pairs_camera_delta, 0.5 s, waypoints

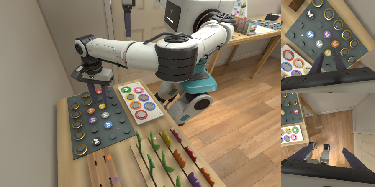R -76 -367 793, -2 75 66, -14 -66 74, 128. L -179 36 619, -2 74 67, -98 -14 12, 42. Base. Camera 1285, 2 -75 -67

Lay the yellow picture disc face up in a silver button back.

L: position x=+0 y=+15 z=+13 rotation rx=-0.1 ry=-0.1 rz=+0.1 | base forward=+0 left=+0 turn_left=+0.0
